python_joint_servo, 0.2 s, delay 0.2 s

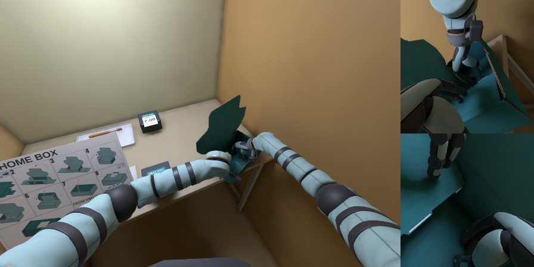R joints 45 33 -36 57 82 -55 -14, 596 -214 814, 1 1 -100, 77 64 1, 16, tips 12 28 103, 18 57 105, 3 56 105. L joints 55 5 -61 77 36 -79 73, 486 -121 873, 10 -1 -100, -90 44 -9, 81, tips 13 8 104, 19 -89 103, 3 -87 105. Torso joints 305. Base. Head -2 40. Camera 108 -2 1440, 73 -3 -69, -3 -100 0
right.servo_j([0.780, 0.575, -0.633, 1.003, 1.426, -0.958, -0.248])
right.gripper.move(0.016)
right.move_thumb(0.012, 0.028, 0.103)
right.move_index(0.018, 0.057, 0.105)
right.move_middle(0.003, 0.056, 0.105)
left.servo_j([0.958, 0.086, -1.064, 1.338, 0.629, -1.374, 1.283])
left.gripper.move(0.081)
left.move_thumb(0.013, 0.008, 0.104)
left.move_index(0.019, -0.089, 0.103)
left.move_middle(0.003, -0.087, 0.105)
torso.move(0.305)
base.move(0.000, 0.000, 0.000)
head.move(-0.034, 0.695)

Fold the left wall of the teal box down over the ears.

right.servo_j([0.777, 0.560, -0.635, 0.966, 1.427, -0.946, -0.279])
right.gripper.move(0.018)
right.move_thumb(0.014, 0.025, 0.104)
right.move_index(0.017, 0.053, 0.104)
right.move_middle(0.004, 0.059, 0.106)
left.servo_j([1.081, 0.025, -1.187, 1.137, 0.709, -1.405, 0.975])
left.move_index(0.018, -0.086, 0.105)
left.move_middle(0.004, -0.087, 0.104)
